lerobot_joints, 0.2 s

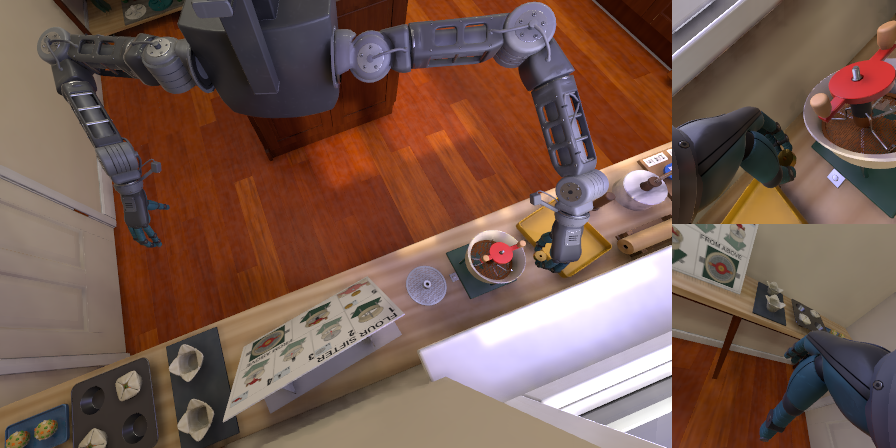R joints 89 107 -104 144 -129 53 -132, 370 -366 142, 0 0 -100, 100 0 0, 96, tips 15 -12 123, 21 106 124, 4 106 125, -13 107 122. L joints 37 99 -64 80 120 -31 -26, 434 708 97, -1 -1 -100, -99 -10 1, 21, tips 15 -28 124, 24 -64 125, 6 -64 125, -10 -42 56. Torso joints 292. Base. Camera 665 244 943, -35 -10 -93, -4 99 -9
{"right_j1.pos": 89.1, "right_j2.pos": 107.3, "right_j3.pos": -104.2, "right_j4.pos": 143.6, "right_j5.pos": -129.2, "right_j6.pos": 53.2, "right_j7.pos": -131.6, "right_grip.pos": 100, "right_thumb_x.pos": 14.9, "right_thumb_y.pos": -12.0, "right_thumb_z.pos": 123.1, "right_index_x.pos": 21.1, "right_index_y.pos": 105.7, "right_index_z.pos": 124.2, "right_middle_x.pos": 4.0, "right_middle_y.pos": 106.3, "right_middle_z.pos": 125.3, "right_ring_x.pos": -12.5, "right_ring_y.pos": 106.7, "right_ring_z.pos": 121.6, "left_j1.pos": 36.7, "left_j2.pos": 99.0, "left_j3.pos": -63.5, "left_j4.pos": 79.6, "left_j5.pos": 119.9, "left_j6.pos": -31.1, "left_j7.pos": -26.1, "left_grip.pos": 22, "left_thumb_x.pos": 14.9, "left_thumb_y.pos": -27.7, "left_thumb_z.pos": 124.1, "left_index_x.pos": 24.4, "left_index_y.pos": -63.8, "left_index_z.pos": 125.1, "left_middle_x.pos": 5.9, "left_middle_y.pos": -63.7, "left_middle_z.pos": 125.0, "left_ring_x.pos": -10.1, "left_ring_y.pos": -42.2, "left_ring_z.pos": 56.0, "t1.pos": 291.6, "forward.pos": 0.0, "left.pos": 0.0, "turn_left.pos": 0.0}

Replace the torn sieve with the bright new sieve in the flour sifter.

{"right_j1.pos": 89.1, "right_j2.pos": 107.3, "right_j3.pos": -104.2, "right_j4.pos": 143.6, "right_j5.pos": -129.2, "right_j6.pos": 53.2, "right_j7.pos": -131.6, "right_grip.pos": 100, "right_thumb_x.pos": 14.9, "right_thumb_y.pos": -12.0, "right_thumb_z.pos": 123.1, "right_index_x.pos": 21.1, "right_index_y.pos": 105.6, "right_index_z.pos": 124.2, "right_middle_x.pos": 3.9, "right_middle_y.pos": 106.3, "right_middle_z.pos": 125.3, "right_ring_x.pos": -12.6, "right_ring_y.pos": 106.7, "right_ring_z.pos": 121.6, "left_j1.pos": 35.4, "left_j2.pos": 94.3, "left_j3.pos": -67.6, "left_j4.pos": 75.7, "left_j5.pos": 123.7, "left_j6.pos": -25.9, "left_j7.pos": -31.4, "left_grip.pos": 7, "left_thumb_x.pos": 16.3, "left_thumb_y.pos": -42.0, "left_thumb_z.pos": 120.4, "left_index_x.pos": 23.1, "left_index_y.pos": -56.7, "left_index_z.pos": 122.9, "left_middle_x.pos": 5.5, "left_middle_y.pos": -57.2, "left_middle_z.pos": 122.1, "left_ring_x.pos": -10.1, "left_ring_y.pos": -42.3, "left_ring_z.pos": 55.9, "t1.pos": 291.7, "forward.pos": -0.1, "left.pos": 0.0, "turn_left.pos": 0.0}
